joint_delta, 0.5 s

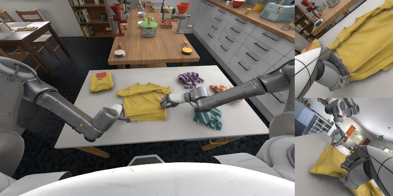R joints 72 70 -121 121 52 22 3, 472 -153 837, 7 46 -89, 13 88 47, 0, tips 18 48 132, 25 62 135, 6 61 134, -11 59 132. L joints 77 49 -126 143 8 -84 133, 427 130 832, -1 -1 -100, -100 1 1, 0, tips 18 -46 133, 25 -60 135, 6 -61 136, -11 -56 131. Torso joints 722. Base. Camera 129 -7 1413, 60 -5 -80, -9 -100 0

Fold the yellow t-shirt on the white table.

R496507505510502493492501t500510496i499491497m500497499r500500500 L498500497508494490502500t501486494i498509497m500506497r500501500 B481500500
